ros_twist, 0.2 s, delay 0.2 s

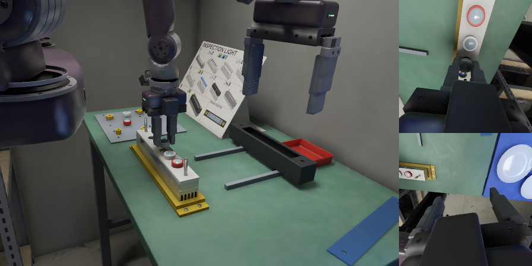R 381 -326 293, 0 0 -100, 31 -95 0, 94. L 333 2 92, 0 0 -100, -100 -1 0, 26. Base. Camera 81 -643 405, 44 81 -39, 89 -46 5

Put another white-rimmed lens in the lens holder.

right_twist: {linear: {x: 0.000, y: 0.000, z: 0.000}, angular: {x: 0.00, y: 0.00, z: 0.00}}
right_gripper: {position: 0.094}
left_twist: {linear: {x: -0.002, y: -0.001, z: -0.029}, angular: {x: 0.00, y: 0.00, z: 0.00}}
left_gripper: {position: 0.000}
cmd_vel: {linear: {x: 0.000, y: 0.000}, angular: {z: 0.00}}
